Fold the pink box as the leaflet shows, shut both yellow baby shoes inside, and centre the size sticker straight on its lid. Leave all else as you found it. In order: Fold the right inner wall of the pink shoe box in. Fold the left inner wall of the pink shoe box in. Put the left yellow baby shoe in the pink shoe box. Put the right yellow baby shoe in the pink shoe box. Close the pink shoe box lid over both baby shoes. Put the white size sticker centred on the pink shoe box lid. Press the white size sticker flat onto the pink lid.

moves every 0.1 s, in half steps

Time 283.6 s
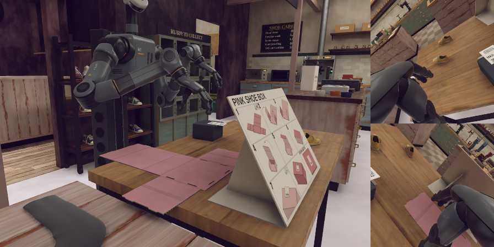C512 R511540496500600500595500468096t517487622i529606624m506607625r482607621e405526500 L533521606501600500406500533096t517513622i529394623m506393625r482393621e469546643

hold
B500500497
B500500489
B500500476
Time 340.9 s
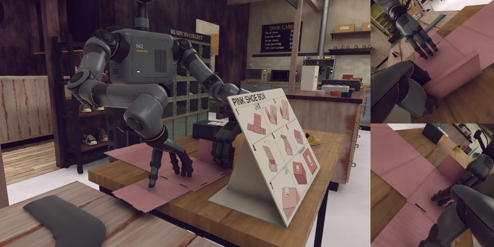C512 R488578420499600497563503577096t517487622i529606623m506607624r482607621e417516462 L532574452500600500565500576009t516463622i525438623m506436622r486436620e535519555

L496502494t505475489i499514495r500503500
hold
Rm500501502 Lt505477490
Li499513495r500503499
L496502494499500502500t504478491m500502499
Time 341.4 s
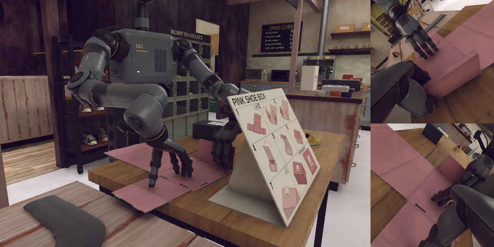C512 R488578420499600497563503578096t517487622i529606623m506607625r482607621e417516462 L532574452500600500565500576009t517463622i525439623m506437622r486437620e535519555

L499502496496502505500t504479491i499512496r500503499
L503502497494502506500
L504502499492502506500t504477491i499514496m500504499
L504502499492500506500
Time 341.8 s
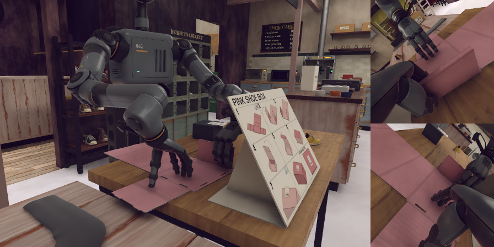C512 R488578419499600497563502578096t517487622i529606623m506607625r482607621e417516462 L533574452497600495566506575004t517460621i525440624m506438622r486438620e535520556

Rm500501500 L504502501494500506500t503482493m500502500
L504502501494500506500t502484494
Lt502487496i499511496m500502500
Lt502490497i499509497m500501500
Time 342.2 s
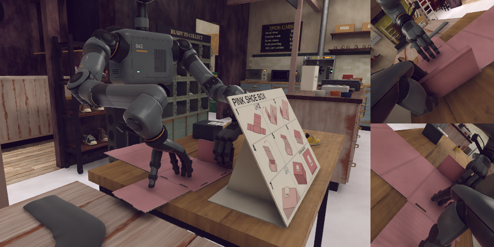C512 R488578419499600497563502577096t517487622i529606623m506608624r482607621e417516462 L533574452493599492566511575004t517459621i525440624m506438622r486437620e536522558

Lt502492498i500506498
Rm500500501 Lt501494498i500505498r500501500
Lt501496499m500499500
Li500507498m500501500
L503504499
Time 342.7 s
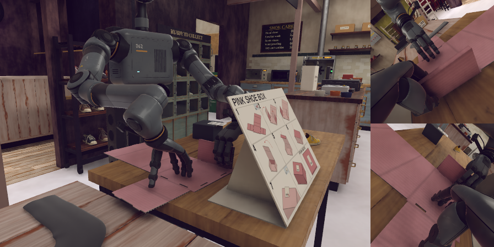C512 R488578419499600497563502577096t517487622i529606623m506608624r482607621e417516462 L533574452493599492566511575005t517460622i525439624m506437623r486437620e536522558

Rm500500501 Lt500496499i500506499
L504504501t500497499
Rm500499501 Li500503499
Lt500498500i500502499
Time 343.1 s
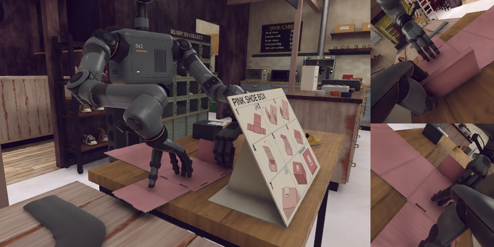C512 R488578419499600497563502578096t517487622i529606623m506608624r482607621e417516462 L533574452493599492566511575006t517461622i525439625m506437623r486437620e536522559

L503506499t500499500m500499500
L499506496506500496500i500504499
Rm500499502 L497504491511500491500t500499500i500502500
L495504490514500490500i500503500m500499501r500499500
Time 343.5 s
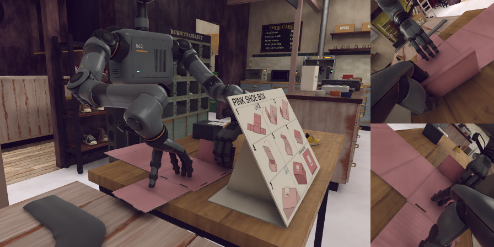C512 R488578420499600497563503578096t517487622i529606623m506607624r482607621e417516462 L533574452497600496566506575007t517462623i525440624m506437623r486438620e535521557

L495506490511500491500
Rm500500501 L495504490509500492500t500498499i500501499
L497502491506500496500t500498499
R499516497m500501501 L497502491t500498499i500499500r500499501
